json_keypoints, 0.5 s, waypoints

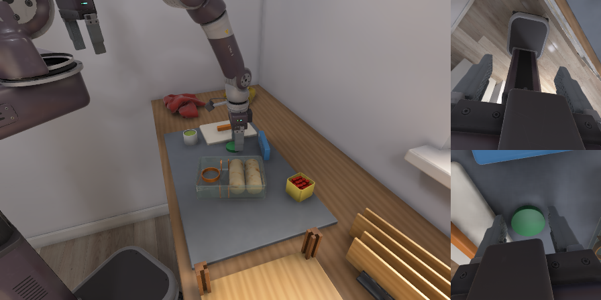R 484 -318 39, 0 0 -100, -76 -65 0, 63. L 282 54 347, 0 0 -100, 0 -100 0, 94. Base. Camera -95 -681 494, 66 47 -58, 56 -82 -3
{"right": {"points": [484.8, -318.2, 158.7, 515.7, -290.8, 38.7, 453.0, -344.6, 38.7]}, "left": {"points": [282.0, 54.3, 467.1, 281.8, -2.6, 347.1, 281.8, 111.4, 347.2]}, "base": [0.0, 0.0, 0.000]}

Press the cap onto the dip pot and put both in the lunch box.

{"right": {"points": [483.8, -317.3, 148.6, 515.5, -290.1, 28.8, 452.9, -344.0, 28.4]}, "left": {"points": [281.9, 54.6, 467.1, 281.6, -2.3, 347.1, 281.6, 111.7, 347.2]}, "base": [0.1, 0.0, 0.000]}
